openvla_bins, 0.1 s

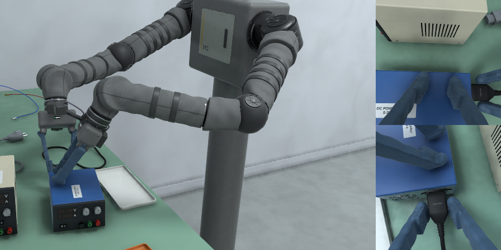R -347 121 1248, 11 98 -15, -94 5 -33, 29. L -321 124 1155, -57 80 19, -20 -36 91, 30. Camera 635, 7 -93 -35

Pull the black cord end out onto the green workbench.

128 128 128 128 128 128 1 128 128 128 128 128 128 62
